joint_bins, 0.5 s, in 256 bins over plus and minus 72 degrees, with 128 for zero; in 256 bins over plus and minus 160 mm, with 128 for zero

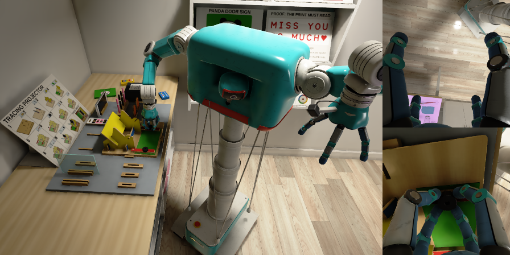R joints -21 64 -23 132 40 -77 -32, 182 -390 57, 2 -2 -100, 28 96 -1, 25, tips 0 -19 124, 22 0 124, 0 19 124, -17 0 124. L joints 10 110 19 127 -56 99 -45, 265 390 464, 0 0 -100, 0 -100 0, 126, tips 0 73 123, 73 0 123, 0 -73 123, -73 0 123. Torso joints 599. Base. Camera 829 377 862, -61 -47 -63, -62 78 2

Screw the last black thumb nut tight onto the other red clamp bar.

119 99 151 127 119 108 204 12 128 144 121 109 128 118 128 108 117 143 128 117 128 128 128 128 128 128 128 255 128 128 128 128 128 128 128 128 128 128 128 128 128 128 128 128
